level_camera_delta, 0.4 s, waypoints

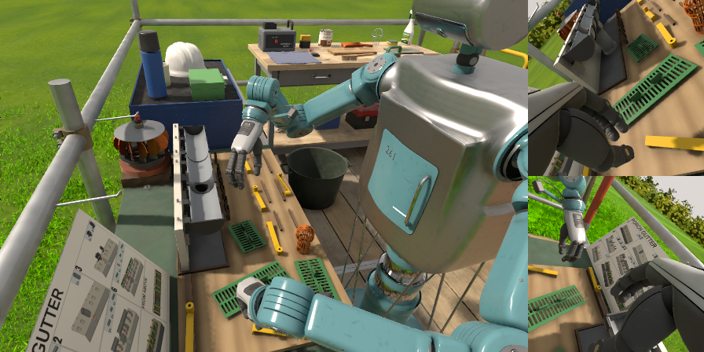R -24 443 639, 6 98 -17, -53 -11 -84, 67, tips 15 6 124, 24 88 125, 7 88 125. L 2 600 359, 0 100 2, 56 1 -83, 16, tips 15 -31 124, 24 -63 125, 6 -62 125. Base. Camera 1456, 2 57 82, 100 -4 0

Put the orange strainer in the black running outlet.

R598545491509451505501t500500500i500500500m500500500 L500500500500500500499t500500500i500500500m500500500 B500500500
